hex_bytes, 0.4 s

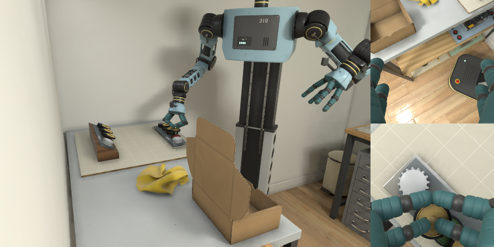R -50 444 1256, -14 91 -40, -94 1 35, 0, tips 19 -6 108, 19 7 108, -19 10 110, -19 -10 110. L 461 209 914, -65 76 3, 9 4 99, 112, tips 19 66 131, 19 -66 131, -19 -66 131, -19 66 131. Base. Camera 1374, 0 31 95, 100 -2 0

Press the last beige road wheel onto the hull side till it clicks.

7CC7F4834800800800FFF800800800800800800800800800800800800800800800800800800000800800800800800800800800800800800800800800800
